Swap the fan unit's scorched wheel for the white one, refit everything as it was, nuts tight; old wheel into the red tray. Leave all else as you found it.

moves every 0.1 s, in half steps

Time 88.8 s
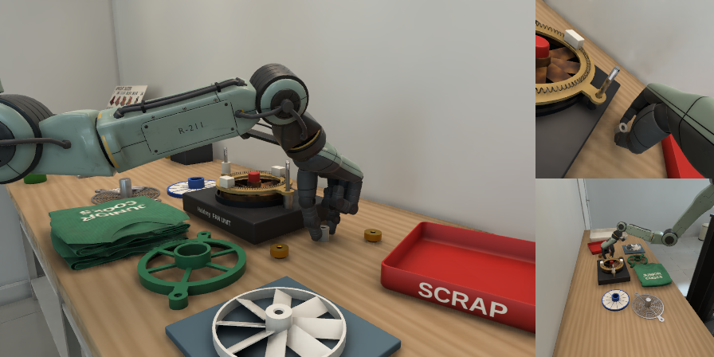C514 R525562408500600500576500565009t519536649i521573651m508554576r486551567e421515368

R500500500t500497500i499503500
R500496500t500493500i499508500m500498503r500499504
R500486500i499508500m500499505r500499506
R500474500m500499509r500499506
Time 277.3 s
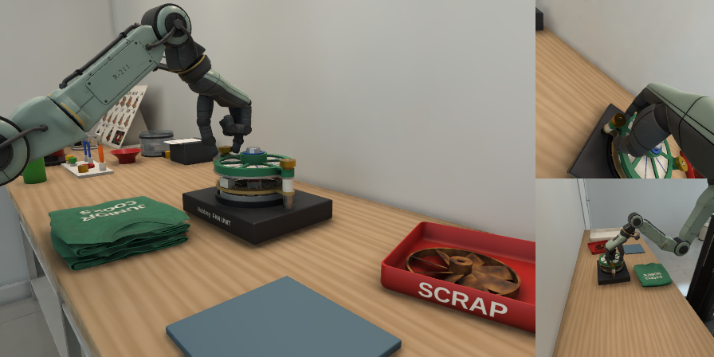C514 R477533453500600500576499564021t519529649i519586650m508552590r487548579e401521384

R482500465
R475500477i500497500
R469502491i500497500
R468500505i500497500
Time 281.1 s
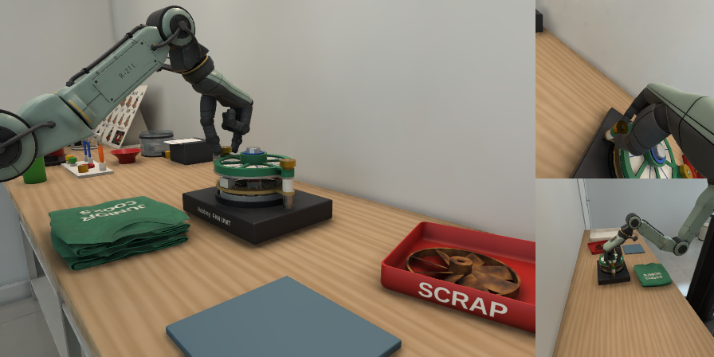C514 R478534459500600500576500565013t519533648i521577650m509554576r486551568e402520386

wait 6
R499500502
hold
hold
Rt501507498i501493498m500500501r500500501
Rt500499500i500501500m500500502r500499502
Rt499495500i500505500m500500503r500499503
Rt495496500i505504500m500500503
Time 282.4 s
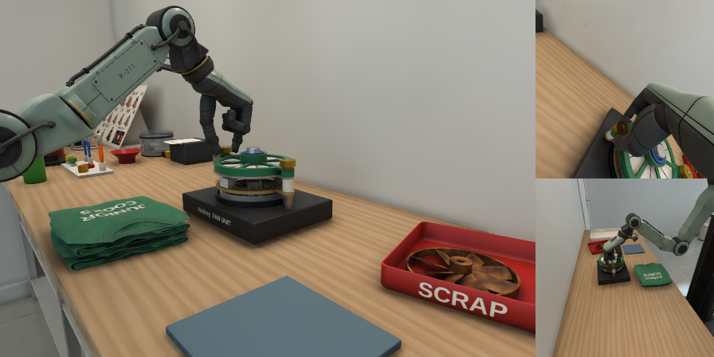C514 R478534459500600500576500565016t519531648i520579650m509554578r487551569e402520386

Rt488500500i511500500m500500503r500500502
Rt483506500i516494500m500500503r500500502
Rt485510500i515491500
Rt493510500i507491500m500500502r500500502
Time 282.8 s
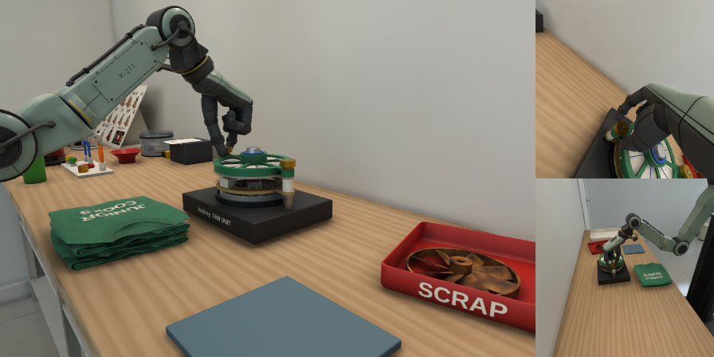C514 R477534459500600500576500565009t500536649i539574651m509554582r486551572e402520386

Rt502510500i499491499
Rt507510500i494490498
Rt509506500m500500501
Rt508504500i495494498r500499501
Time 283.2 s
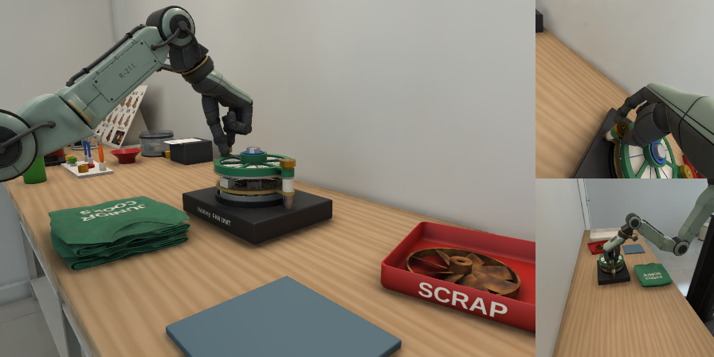C514 R477534459500600500576500565001t503541649i537569651m509554583r486551573e402520386

Rt508503500i495495498
Rt509503499i494496497
Rt510503499i493496498m500500501
R498498499t512504498i492495497
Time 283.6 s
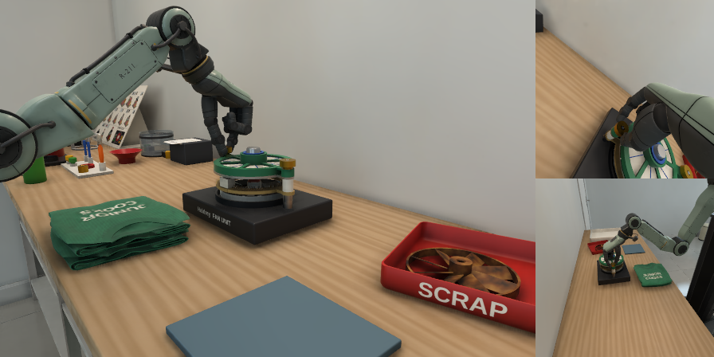C514 R478534459500600500576500565007t507537649i531573651m509554584r486550574e402520386

R498498499t512504498i492495497
Rt512506498i493493497
Rt511507498i495492498
Rt505499500i496500500r500500501
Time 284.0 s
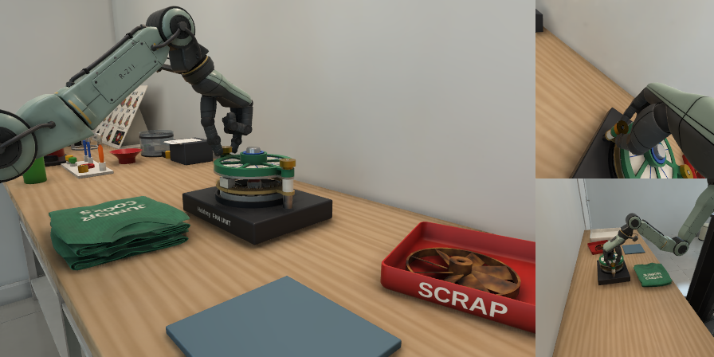C514 R478534459500600500576500565013t517534649i521577650m509554584r486550574e402520386

Rt503497500i498502500
Rt501495500i500504500
Rt499496500i503503500
Rt491499500i509501500
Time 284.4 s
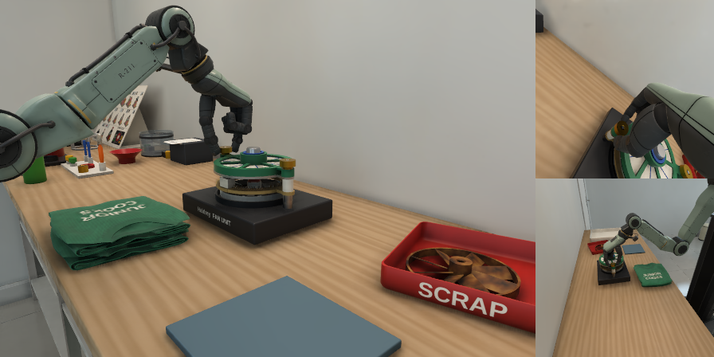C514 R477533459500600500576500565019t518529649i522581651m509554584r486550575e402520386

Rt485505500i515496500
Rt483509500i515491500
Rt489510500i510491500
Rt498509500i502491499
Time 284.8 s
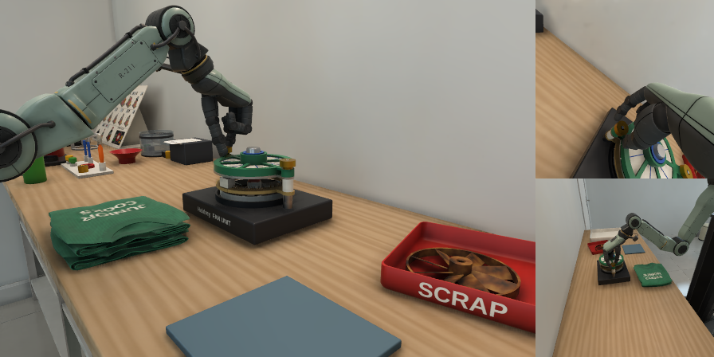C514 R477533459500600500576500565006t499537649i539572651m509554584r486550575e402520386

Rt506510499i496491498
Rt508509499i494490497
Rt508504500i495493498
Ri495494498
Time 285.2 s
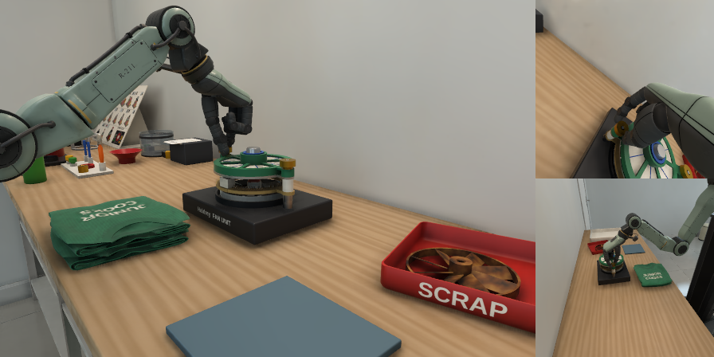C514 R477533459500600500576500565001t503541649i537569650m509554584r486550575e402520386

Rt509503500i494495498
Rt510503499i493496498
Rt511503498i492496497
Rt512504498i492495497
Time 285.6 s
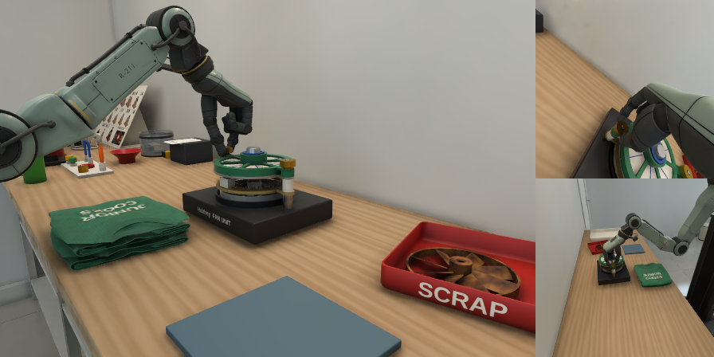C514 R477534459500600500576500565007t508537648i531574651m509554584r486550575e402520386

Rt512505498i492494497
Rt511507498i494492498
Rt509508498i496492498
Rt504498500i498501500
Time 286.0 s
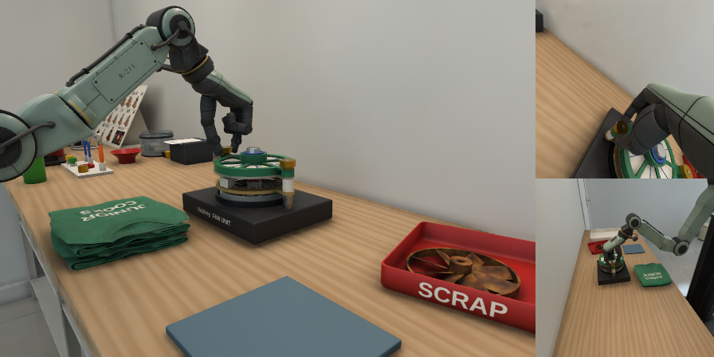C514 R478534459500600500576500565013t517534648i521577651m509554584r486550575e402520386

Rt502495500i499504500
Rt501495500i501504500
Rt495498500i506502500
Rt487502500i512498500
